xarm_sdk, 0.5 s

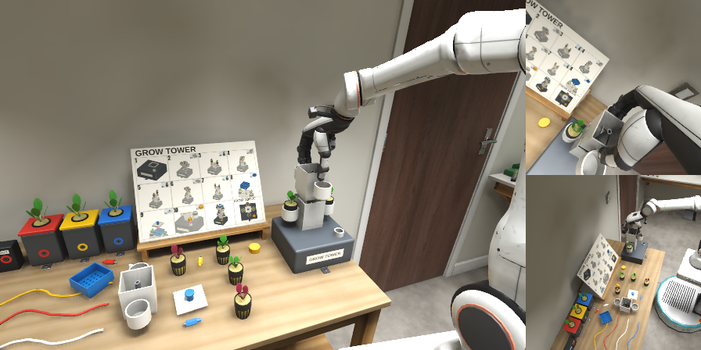R 637 86 291, 0 0 -100, 99 16 0, 70, tips 21 20 177, 34 111 178, 9 111 178, -14 60 79, -31 60 73. Base. Camera -140 394 616, 90 -17 -39, -17 -98 3
arm.set_servo_cartesian([637.1, 85.6, 291.3, 179.8, 0.0, 99.4])
arm.set_gripper_position(437)
arm.move_thumb(21.1, 19.6, 176.5)
arm.move_index(34.0, 111.0, 177.7)
arm.move_middle(9.4, 111.1, 177.5)
arm.move_ring(-14.5, 60.1, 79.5)
arm.move_little(-31.3, 59.8, 72.6)
base.move(0.0, 0.0, 0.0)

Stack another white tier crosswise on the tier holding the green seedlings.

arm.set_servo_cartesian([638.2, 85.1, 278.6, 179.8, 0.0, 99.4])
arm.set_gripper_position(347)
arm.move_thumb(22.5, 45.7, 172.5)
arm.move_index(32.7, 97.1, 175.8)
arm.move_middle(9.0, 98.0, 174.7)
arm.move_ring(-14.8, 60.5, 79.0)
arm.move_little(-30.8, 59.7, 72.6)
base.move(-0.1, -0.1, 0.0)
